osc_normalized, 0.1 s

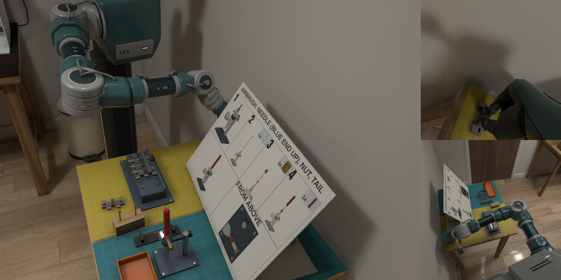R 475 171 25, 18 -6 -98, 34 94 0, 0, tips 15 38 125, 16 54 126, 6 43 68, -10 40 61, -21 39 55. Camera 1161 -407 703, -64 47 -61, 55 83 7

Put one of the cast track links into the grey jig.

[-0.010, -0.022, 0.026, 0.000, 0.001, -0.052, 1.00, 0.000, 0.000, 0.000, 0.000, 0.000, 0.000, 0.000, 0.000, 0.000, 0.000, 0.000, 0.000, 0.000, 0.000, 0.000]
